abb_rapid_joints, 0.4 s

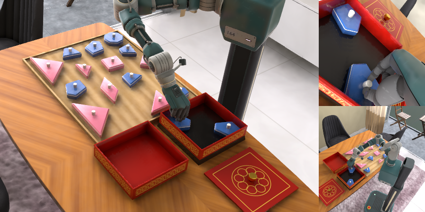R joints 82 47 -96 109 91 -44 -20, 477 -29 804, 1 0 -100, 23 97 0, 4, tips 16 33 124, 16 60 125, 7 45 62, -10 43 56, -22 42 51. Torso joints 591. Base. Camera 1622 486 1909, -68 -35 -65, -53 84 9
MoveAbsJ [81.5,47.3,-96.4,109.0,91.4,-44.3,-19.6], vmax, fine, tool0;
g_MoveTo 3.7;
Set_thumb [15.7,33.4,124.0];
Set_index [15.8,59.6,125.0];
Set_middle [6.8,44.7,62.4];
Set_ring [-10.4,42.7,56.0];
Set_little [-22.0,41.8,51.3];
Set_torso [590.9];
Set_base [0.0,0.0,0.0];

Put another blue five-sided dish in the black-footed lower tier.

MoveAbsJ [81.4,47.3,-96.4,109.0,91.3,-44.3,-19.6], vmax, fine, tool0;
g_MoveTo 7.1;
Set_thumb [15.6,30.4,124.0];
Set_index [15.8,61.8,125.0];
Set_middle [6.8,44.2,63.9];
Set_ring [-10.2,42.6,56.1];
Set_little [-21.3,40.9,52.0];
Set_base [0.0,0.1,0.0];
